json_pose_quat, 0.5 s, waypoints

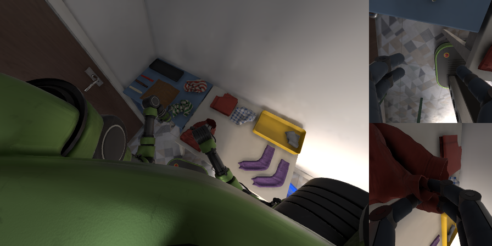R 407 -37 913, 75 -20 -63, 61 -16 78, 0, tips 0 -11 142, 12 4 146, -12 1 145. L 372 244 860, 0 2 -100, -18 -98 -2, 75, tips 0 47 146, 12 -45 146, -12 -45 147. Base. Camera 87 19 1670, 37 12 -92, 31 -95 0
{"right": {"position": [0.407, -0.037, 0.913], "rotation": [0.341, 0.717, 0.549, 0.261], "gripper": 0.000, "thumb": [0.000, -0.011, 0.142], "index": [0.012, 0.004, 0.146], "middle": [-0.012, 0.001, 0.145]}, "left": {"position": [0.372, 0.244, 0.860], "rotation": [0.009, -0.996, 0.091, -0.001], "gripper": 0.075, "thumb": [0.000, 0.047, 0.146], "index": [0.012, -0.045, 0.146], "middle": [-0.012, -0.045, 0.147]}, "base": [0.000, 0.000, 0.000]}

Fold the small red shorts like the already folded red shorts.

{"right": {"position": [0.394, -0.033, 0.922], "rotation": [0.353, 0.711, 0.544, 0.272], "thumb": [0.000, 0.012, 0.129], "index": [0.012, -0.018, 0.133], "middle": [-0.012, -0.019, 0.133]}, "left": {"position": [0.372, 0.244, 0.861], "gripper": 0.076, "middle": [-0.012, -0.046, 0.147]}}
